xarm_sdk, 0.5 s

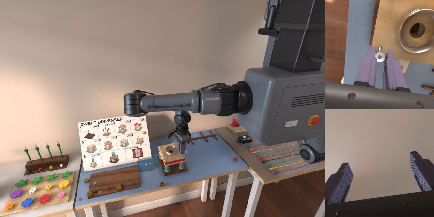R 513 -245 472, 95 6 30, 10 87 -49, 94. L 262 330 150, 0 0 -100, 100 8 0, 16. Base. Camera -555 608 845, 88 -19 -44, -22 -98 -2
right.set_servo_cartesian([513.1, -244.9, 472.0, -58.0, 54.9, -59.1])
right.set_gripper_position(850)
left.set_servo_cartesian([262.0, 329.7, 150.5, -179.9, -0.1, 94.5])
left.set_gripper_position(147)
base.move(0.0, 0.0, 0.0)

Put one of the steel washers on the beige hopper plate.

right.set_servo_cartesian([513.3, -244.8, 472.3, -58.0, 54.8, -59.1])
left.set_servo_cartesian([263.0, 329.9, 136.1, -180.0, 0.0, 94.4])
left.set_gripper_position(129)
base.move(-0.1, 0.0, 0.0)
